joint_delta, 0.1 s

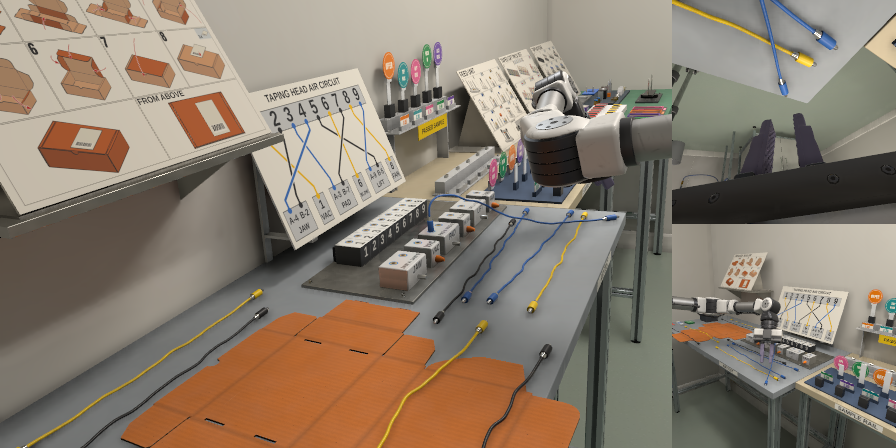R joints -6 79 82 89 77 81 -123, 594 -423 93, -38 -33 -87, 65 -76 0, 22. Torso joints 671. Base. Camera 405 953 458, 50 -81 -30, -86 -50 -9

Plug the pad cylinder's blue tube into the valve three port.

R513491510497507479492500 T499 B500500500
